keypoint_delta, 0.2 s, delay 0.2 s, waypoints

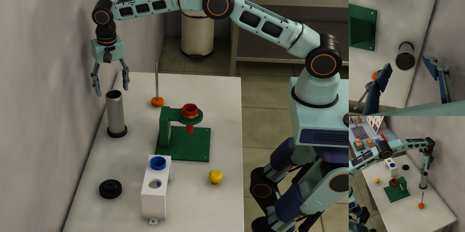R -219 932 1368, 0 100 1, -93 0 -37, 84. Base. Camera 1133, 0 61 79, 100 0 0

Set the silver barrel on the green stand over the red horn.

R504531501499501501499501502 B500499500
